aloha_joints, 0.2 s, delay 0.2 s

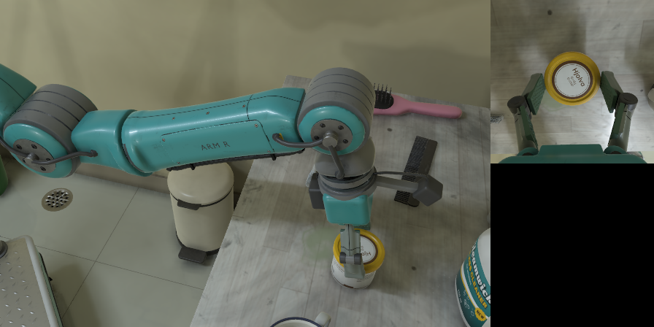R joints 45 53 60 0 -99 0, 882 -581 63, 18 -18 -97, -71 -71 0, 71. Camera 559 -840 619, 34 61 -72, 87 -49 0
[0.786, 0.933, 1.055, 0.000, -1.723, -0.002, 0.74]

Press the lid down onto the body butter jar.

[0.786, 0.926, 1.053, 0.000, -1.714, -0.002, 0.63]
